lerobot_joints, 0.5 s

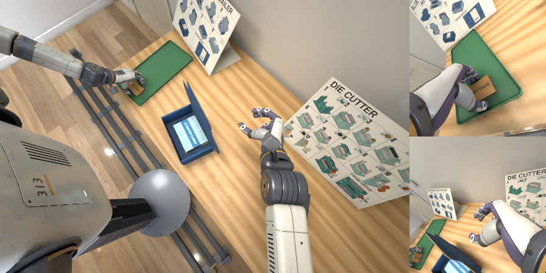R joints 68 65 -80 112 84 -24 64, 552 -139 304, -4 82 -57, 100 0 -7, 41, tips 15 19 124, 24 75 125, 7 75 125, -10 40 66, -21 39 60. L joints 12 84 -67 114 -3 -33 95, 365 415 22, 0 0 -100, -99 -10 0, 62, tips 15 -9 125, 21 -86 125, 4 -86 125, -13 -87 121, -28 -89 109. Torso joints 800. Base. Camera 345 -238 798, 15 28 -95, 77 -64 -7
{"right_j1.pos": 68.3, "right_j2.pos": 65.1, "right_j3.pos": -79.9, "right_j4.pos": 111.8, "right_j5.pos": 83.9, "right_j6.pos": -24.2, "right_j7.pos": 64.0, "right_grip.pos": 42, "right_thumb_x.pos": 15.0, "right_thumb_y.pos": 19.0, "right_thumb_z.pos": 124.4, "right_index_x.pos": 24.1, "right_index_y.pos": 74.7, "right_index_z.pos": 125.5, "right_middle_x.pos": 6.6, "right_middle_y.pos": 74.6, "right_middle_z.pos": 125.3, "right_ring_x.pos": -9.8, "right_ring_y.pos": 40.3, "right_ring_z.pos": 65.8, "right_little_x.pos": -21.4, "right_little_y.pos": 39.3, "right_little_z.pos": 59.6, "left_j1.pos": 12.0, "left_j2.pos": 83.9, "left_j3.pos": -66.6, "left_j4.pos": 114.2, "left_j5.pos": -3.4, "left_j6.pos": -33.4, "left_j7.pos": 95.1, "left_grip.pos": 65, "left_thumb_x.pos": 15.0, "left_thumb_y.pos": -8.8, "left_thumb_z.pos": 124.6, "left_index_x.pos": 20.9, "left_index_y.pos": -85.5, "left_index_z.pos": 125.1, "left_middle_x.pos": 4.1, "left_middle_y.pos": -86.2, "left_middle_z.pos": 125.4, "left_ring_x.pos": -12.7, "left_ring_y.pos": -87.0, "left_ring_z.pos": 121.4, "left_little_x.pos": -27.5, "left_little_y.pos": -89.3, "left_little_z.pos": 109.0, "t1.pos": 799.9, "forward.pos": 0.0, "left.pos": 0.0, "turn_left.pos": 0.0}

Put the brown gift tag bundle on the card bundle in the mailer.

{"right_j1.pos": 68.3, "right_j2.pos": 65.1, "right_j3.pos": -79.9, "right_j4.pos": 111.8, "right_j5.pos": 83.9, "right_j6.pos": -24.1, "right_j7.pos": 63.9, "right_grip.pos": 42, "right_thumb_x.pos": 15.1, "right_thumb_y.pos": 18.7, "right_thumb_z.pos": 124.4, "right_index_x.pos": 24.1, "right_index_y.pos": 74.7, "right_index_z.pos": 125.4, "right_middle_x.pos": 5.8, "right_middle_y.pos": 74.3, "right_middle_z.pos": 124.6, "right_ring_x.pos": -9.9, "right_ring_y.pos": 40.3, "right_ring_z.pos": 65.8, "right_little_x.pos": -21.2, "right_little_y.pos": 39.3, "right_little_z.pos": 59.8, "left_j1.pos": 11.7, "left_j2.pos": 83.6, "left_j3.pos": -66.7, "left_j4.pos": 113.8, "left_j5.pos": -3.9, "left_j6.pos": -33.4, "left_j7.pos": 95.4, "left_grip.pos": 57, "left_thumb_x.pos": 15.0, "left_thumb_y.pos": -11.7, "left_thumb_z.pos": 124.6, "left_index_x.pos": 20.9, "left_index_y.pos": -81.1, "left_index_z.pos": 125.5, "left_middle_x.pos": 4.1, "left_middle_y.pos": -81.2, "left_middle_z.pos": 125.5, "left_ring_x.pos": -12.7, "left_ring_y.pos": -82.0, "left_ring_z.pos": 121.4, "left_little_x.pos": -27.5, "left_little_y.pos": -83.3, "left_little_z.pos": 108.9, "t1.pos": 799.9, "forward.pos": 0.1, "left.pos": 0.0, "turn_left.pos": 0.0}
